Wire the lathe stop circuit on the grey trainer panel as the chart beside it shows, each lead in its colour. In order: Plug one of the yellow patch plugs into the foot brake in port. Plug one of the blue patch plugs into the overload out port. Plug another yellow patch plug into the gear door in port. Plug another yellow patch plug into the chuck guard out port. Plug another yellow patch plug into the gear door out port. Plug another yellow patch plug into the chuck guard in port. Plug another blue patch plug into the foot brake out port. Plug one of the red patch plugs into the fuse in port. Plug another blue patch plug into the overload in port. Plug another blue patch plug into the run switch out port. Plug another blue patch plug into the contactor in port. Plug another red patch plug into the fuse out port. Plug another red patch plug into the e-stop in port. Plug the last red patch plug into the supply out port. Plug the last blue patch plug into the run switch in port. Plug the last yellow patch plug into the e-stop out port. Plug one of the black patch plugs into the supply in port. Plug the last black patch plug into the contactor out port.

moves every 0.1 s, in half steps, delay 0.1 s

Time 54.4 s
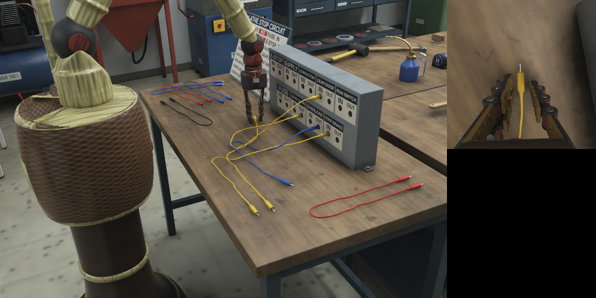C528 R522672635500600500599500510026e468516606

hold
hold
hold
hold
hold
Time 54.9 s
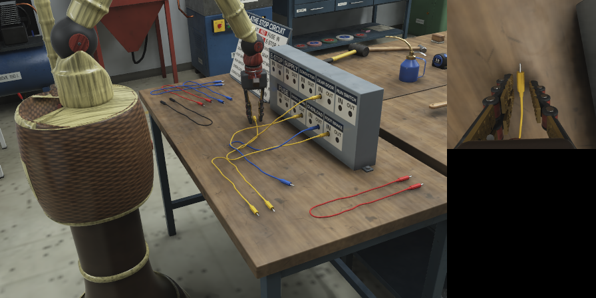C528 R522672635500600500599500510025e468516606

hold
hold
hold
hold
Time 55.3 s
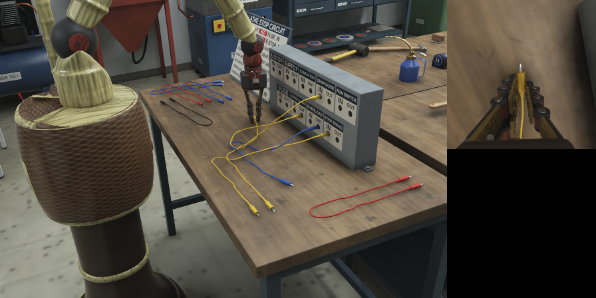C528 R521672635500600500599500510011e469516606

hold
hold
hold
R499474497
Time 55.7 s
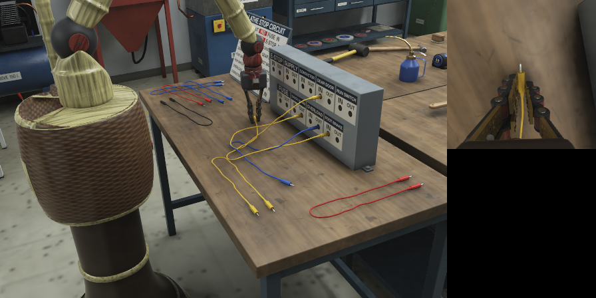C528 R521672635500600500599500510010e468516606

R499444496
R504410489500506500500
R507394473500512500500
R517394447500524500500
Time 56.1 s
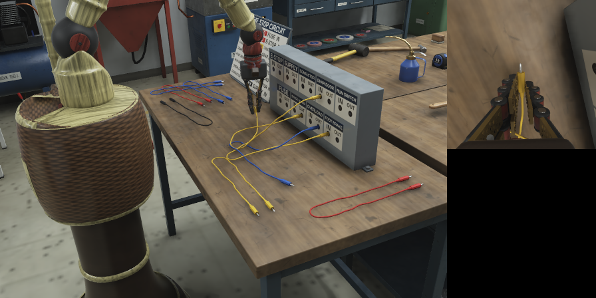C528 R522659634501600500600499507010e464509603

R529406423499534502500
R535418411499542502500
R539422407499544502500
R537424405499546502500
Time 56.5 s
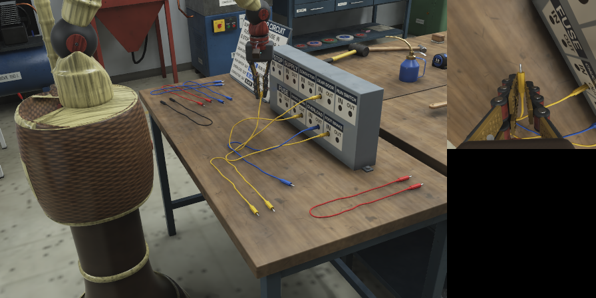C528 R528640618501600500598499481010e459496592

R537428400499548502500
R538442395498550499500
R542456390498552499500
R543472386497554501500
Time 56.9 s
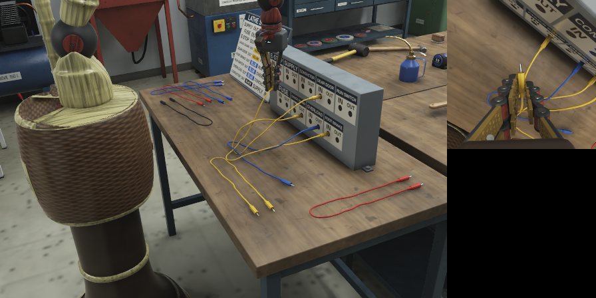C528 R537626596501600501585500447010e457489579

R546486385499556502500
R547498383500556500500
R549504390498554499500
R565512422498544499500
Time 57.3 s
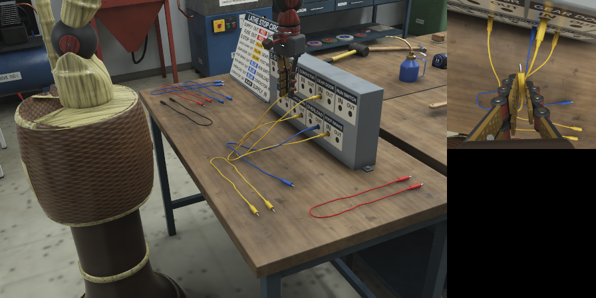C528 R547624571500600501556501417010e462491568

R582520461498530499500
R575524497496516499500
R556520516
R526506517
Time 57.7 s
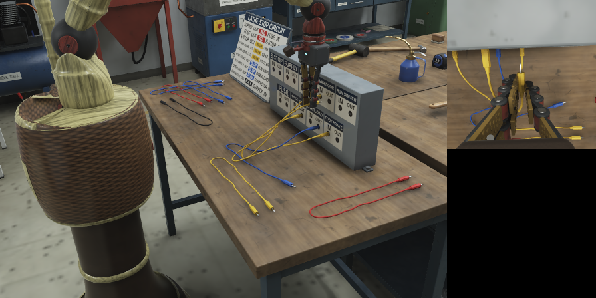C528 R563629564499600500539500408010e473501563

R504496508
hold
hold
hold
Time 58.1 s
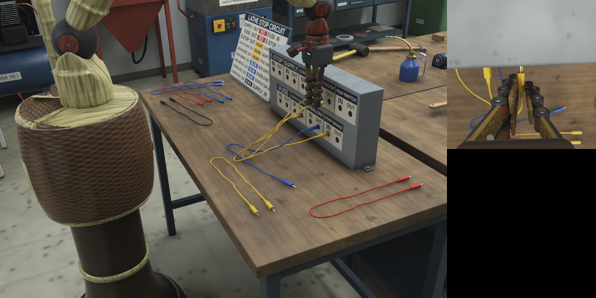C528 R565630565500600500539499408010e475503564

hold
hold
hold
hold
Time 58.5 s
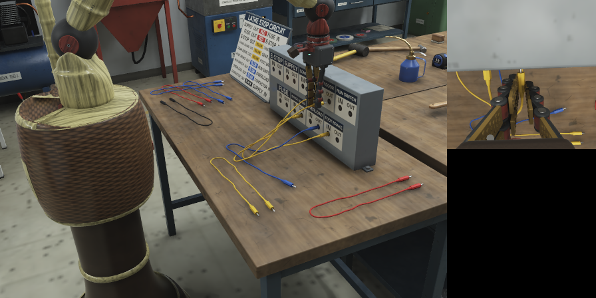C528 R565630565500600500539500408010e476504564

R495494503
Re511498504
hold
hold
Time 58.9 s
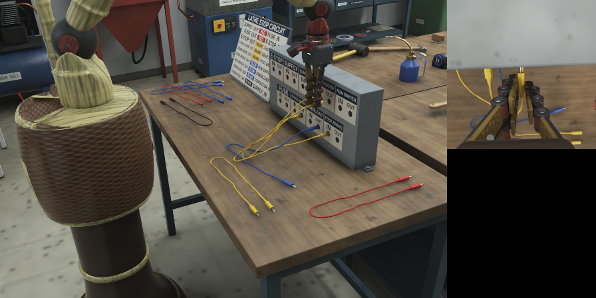C528 R565630565500600500539500408010e476503564

hold
R499496502
R503498503
R506498506
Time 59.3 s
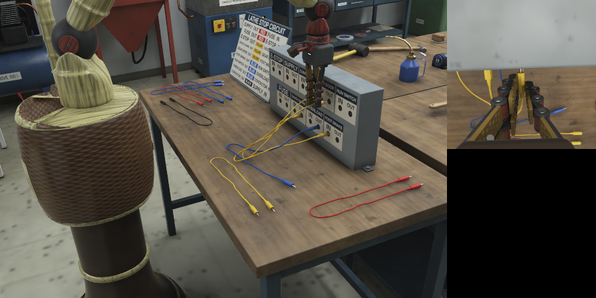C528 R565630565500600500539500408010e476503564

R508496507501500498500
R506496506
R505498504
R507496504
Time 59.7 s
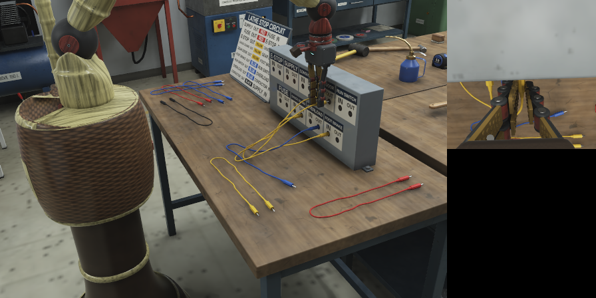C528 R568630566501600500539500408010e477504565

R508496507
hold
hold
hold
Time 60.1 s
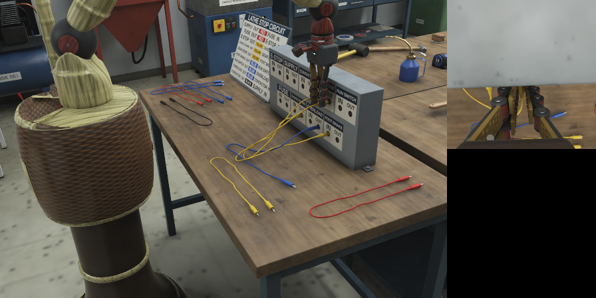C528 R569630567500600500539500408010e478506565

hold
R504494506501500498500
R512494508
R518494510501500496500
R522494511
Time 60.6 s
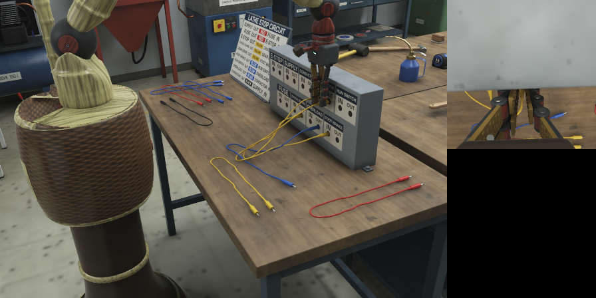C528 R570630567500600500539500408010e479506565

R520494511
R512494508
R506494506
R501496503501498496500
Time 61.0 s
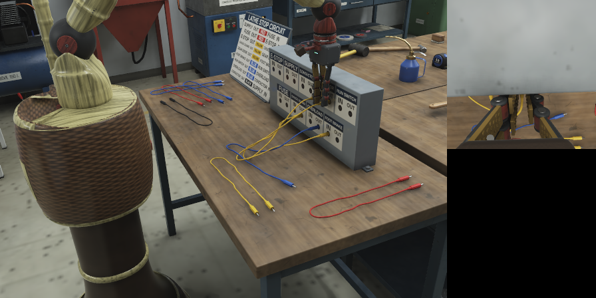C528 R571630567500600500538500408010e480508566

R497496501501498498500
R496496501
R496496501500500500500
hold
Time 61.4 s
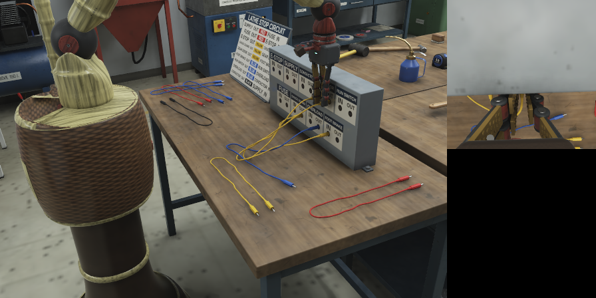C528 R571630567501600500539499408010e479507565

hold
R495496503500500500515
hold
R497496501
hold
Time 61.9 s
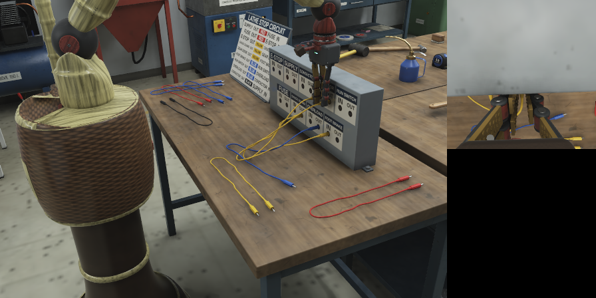C528 R571630567500600500539500408010e479506565

hold
hold
hold
hold
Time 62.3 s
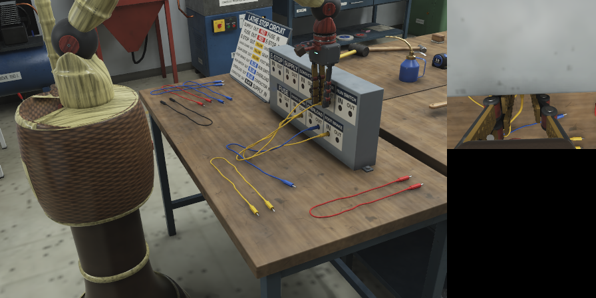C528 R571630568500600500539500408026e479507565

hold
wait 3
R484474497
R466452487
R435450466501506498500
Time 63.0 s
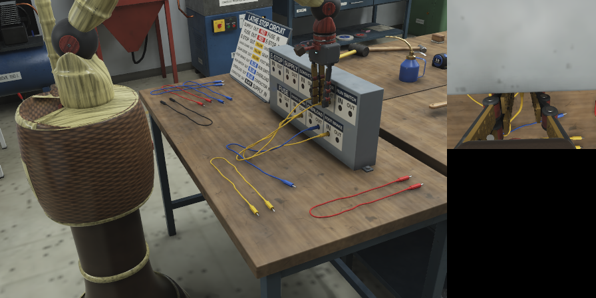C528 R570629567500600500539500408025e478505565

R410470448503516499500
R413504425503538497500
R431532408504560495500
R442550401504570493500
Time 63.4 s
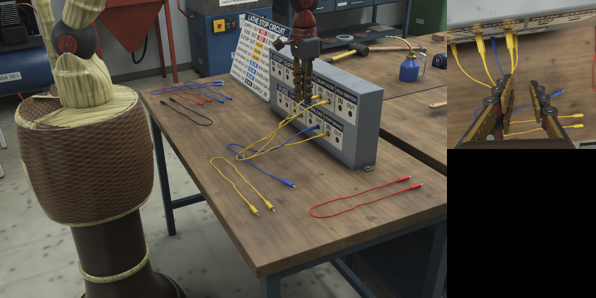C528 R554623556503600501525500403025e466493559

R444552400504572493500
R442550399502574492500
R440546399499574491500
R440546401497574491500
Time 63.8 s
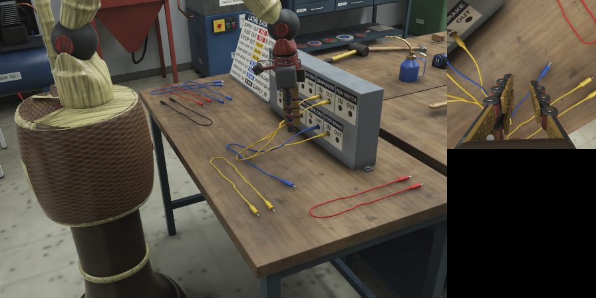C528 R542635534509600501471504404025e461492548

R440548401497572491500
R442548401496572492500
R445546404494568494500
R456538423494556494500
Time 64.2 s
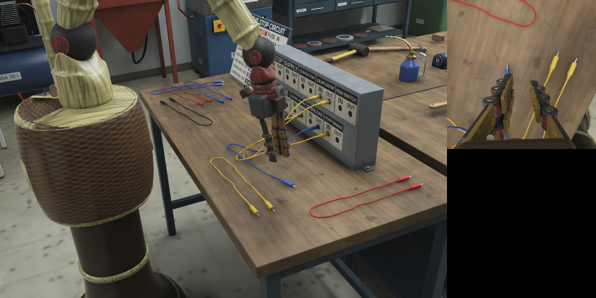C528 R529646512515599493425507434025e458494538

R467526447495542496500
R481510473496522499500
hold
hold
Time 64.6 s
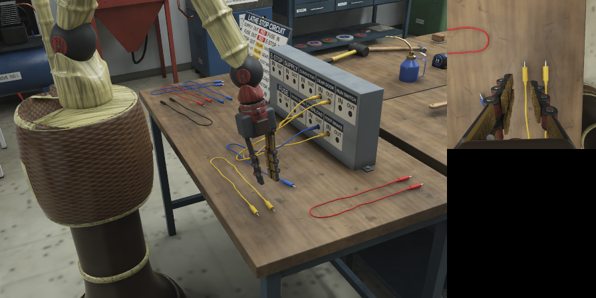C528 R521653499514598487408508461025e458498533

hold
hold
hold
R498496499
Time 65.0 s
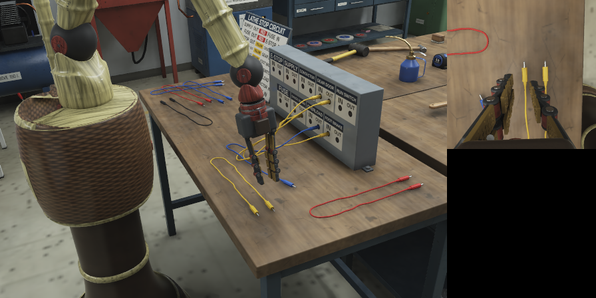C528 R522653499514598486408507461025e458498533

R498496499
hold
hold
R494514504
R492532510
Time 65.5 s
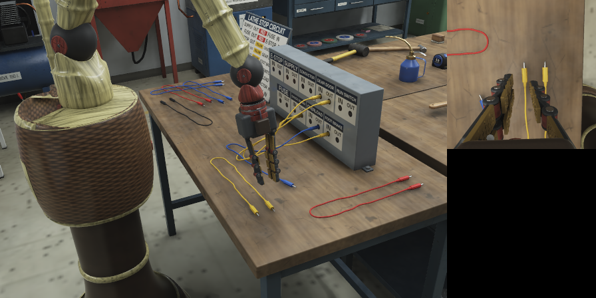C528 R522653499514598486408507461025e458498533

R490552511498500499500
R494562506
R497558497
R504542487
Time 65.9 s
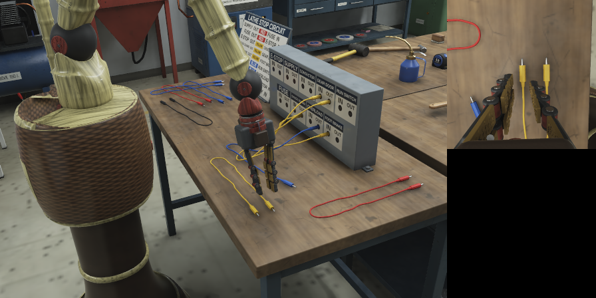C528 R521664501514598485408507461025e462505532

R502528488
R497518495
hold
hold
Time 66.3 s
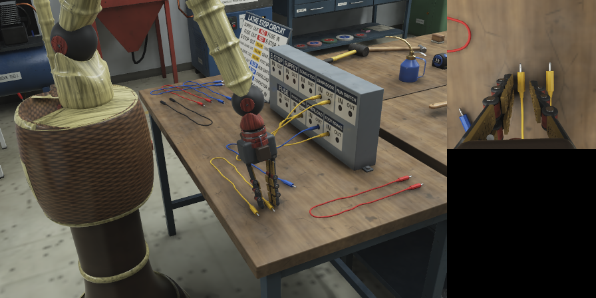C528 R521671498514598485408507461025e465511529

hold
R499502502500500500475
hold
R499504502
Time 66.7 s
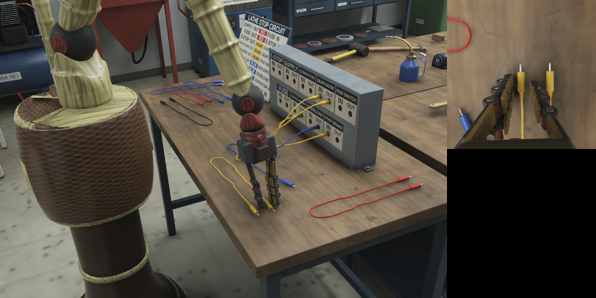C528 R521671498514598485408507461026e466511529

hold
hold
hold
hold
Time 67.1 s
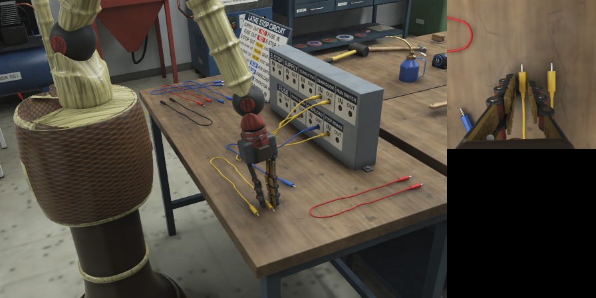C528 R522671499514598485408508460016e466511529

hold
hold
hold
hold
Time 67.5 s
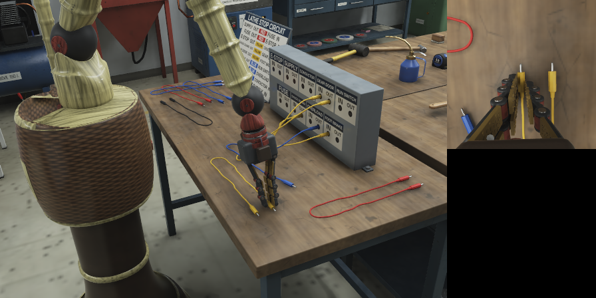C528 R522671499515598486408508461011e466511529

hold
hold
R494476500
R495448503
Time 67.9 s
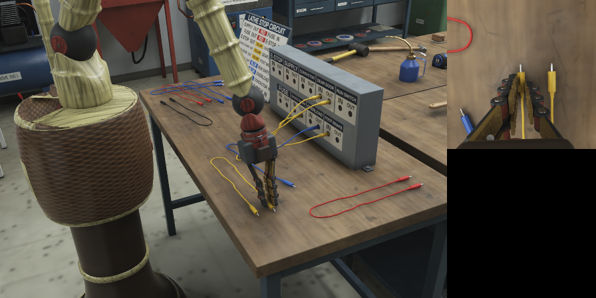C528 R522671499514598485408507461011e466511529

R499416515500496500500
R498402533499488502500
R502416566499474502500
R505442596499462502500
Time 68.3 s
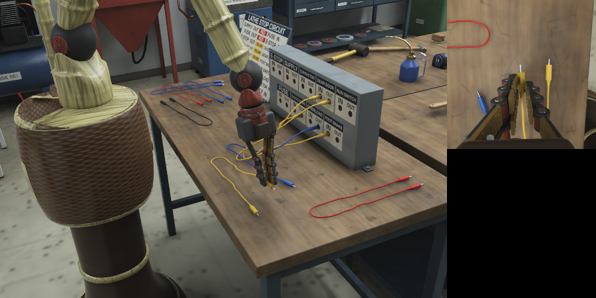C528 R522654503515598485411507454011e459500534

R507458614499454504500
R508462618499452504500
R508464618501452503500
R506464618502452501500
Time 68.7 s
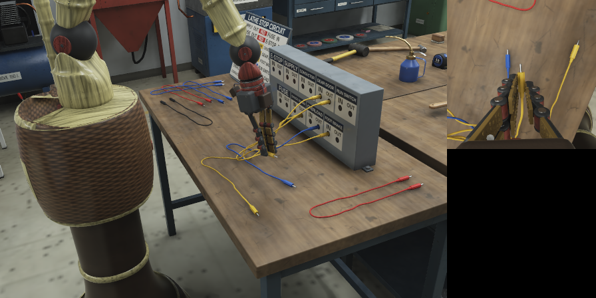C528 R524645527517598489431504428011e455491547

R504466617501452503500
R505466619499450502500
R507464620499450502500
R507464620500452500500
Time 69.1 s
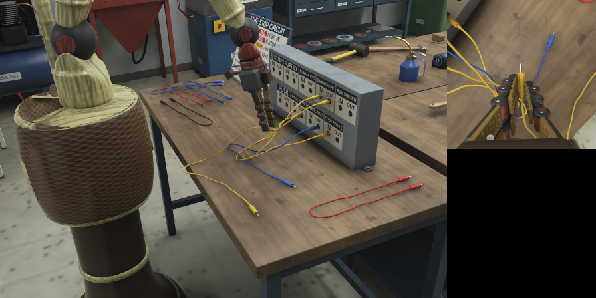C528 R526638553519598494462502408011e451486558

R505464619502452501500
R505466619502452501500
R507468620500450500500
R506478618499450502500
